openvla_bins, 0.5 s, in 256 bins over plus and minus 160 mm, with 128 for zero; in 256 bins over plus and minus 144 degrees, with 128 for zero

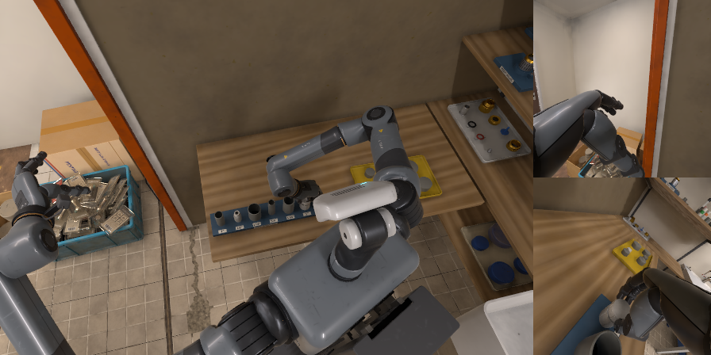R 143 74 1263, 2 51 86, 94 -29 15, 31, tips 10 23 123, 26 70 124, 6 72 125, -13 42 57. L -453 -5 754, 14 -28 95, 81 58 5, 96, tips 17 13 122, 29 -106 123, 6 -107 125, -18 -107 121. Camera 1208, -2 -51 -86

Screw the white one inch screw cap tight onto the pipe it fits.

128 128 128 128 128 128 42 129 128 128 128 128 128 128 128 128 128 129 127 128 129 128 128 128 128 255 128 128 128 128 128 128 128 128 128 128 128 128
